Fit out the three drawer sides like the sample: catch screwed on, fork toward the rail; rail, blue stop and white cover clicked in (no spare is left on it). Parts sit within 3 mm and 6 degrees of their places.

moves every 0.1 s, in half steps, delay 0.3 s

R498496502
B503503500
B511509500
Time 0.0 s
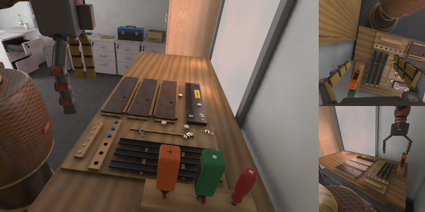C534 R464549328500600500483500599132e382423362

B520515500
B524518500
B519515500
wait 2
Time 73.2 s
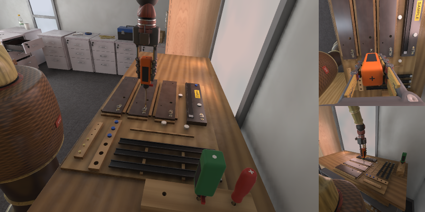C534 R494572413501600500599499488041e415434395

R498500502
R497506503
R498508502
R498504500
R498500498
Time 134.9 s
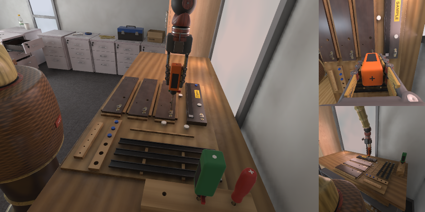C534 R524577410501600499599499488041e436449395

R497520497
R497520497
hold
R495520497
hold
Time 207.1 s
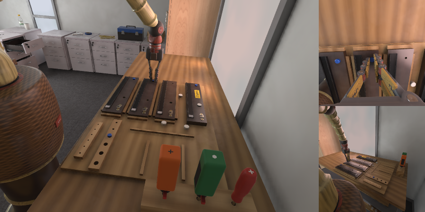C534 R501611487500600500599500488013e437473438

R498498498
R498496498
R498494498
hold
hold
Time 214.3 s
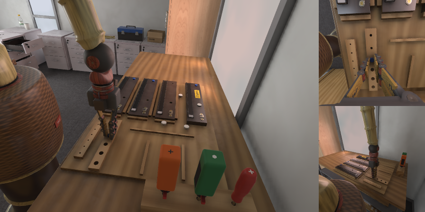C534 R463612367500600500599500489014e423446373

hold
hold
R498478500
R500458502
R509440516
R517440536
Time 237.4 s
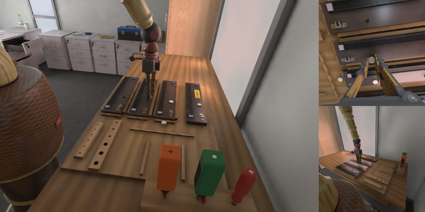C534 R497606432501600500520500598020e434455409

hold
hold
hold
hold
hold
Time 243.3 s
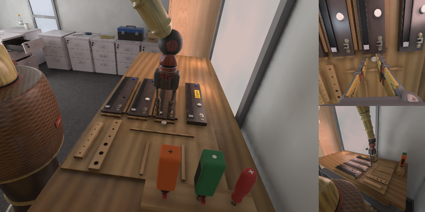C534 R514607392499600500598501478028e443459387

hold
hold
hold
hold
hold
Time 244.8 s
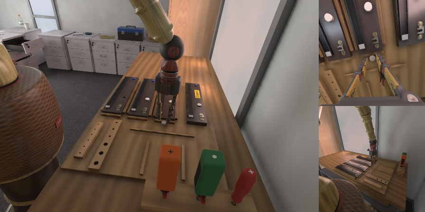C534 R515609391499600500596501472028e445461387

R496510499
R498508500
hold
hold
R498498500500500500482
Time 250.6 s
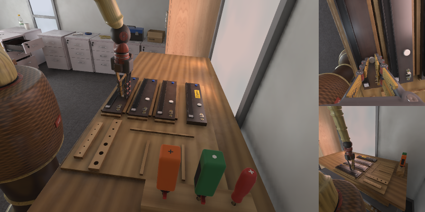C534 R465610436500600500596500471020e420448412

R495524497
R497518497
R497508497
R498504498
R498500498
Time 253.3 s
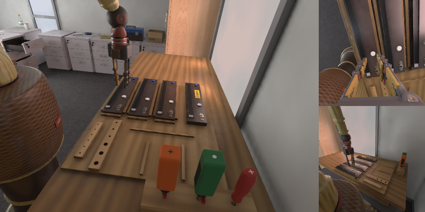C534 R463591435500600500596500472043e406435405

R489480494500500502540
R497494497500500502540
R500498498500500500540
R498498498500500500540
hold
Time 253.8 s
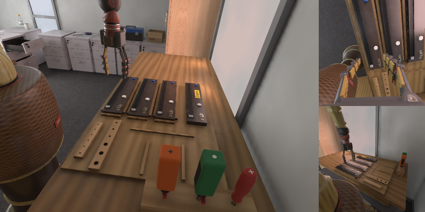C534 R459581433500600500596500472087e399431401

hold
hold
hold
hold
hold
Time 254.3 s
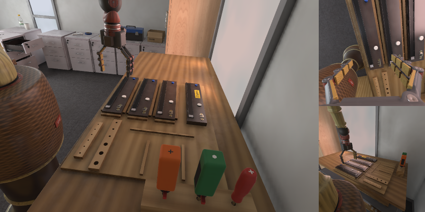C534 R459581433500600500596500472130e399431401

hold
hold
hold
hold
hold
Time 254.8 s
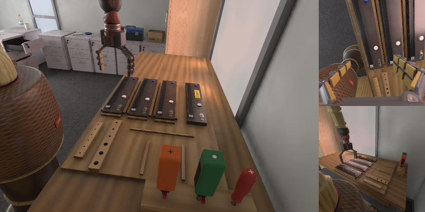C534 R459581433500600500596500472132e399431401

hold
hold
hold
hold
hold
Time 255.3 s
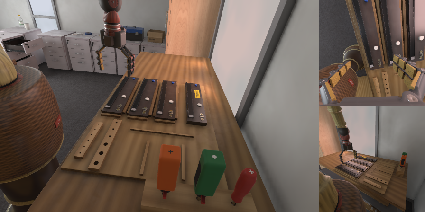C534 R459581433500600500596500472132e399431401

done
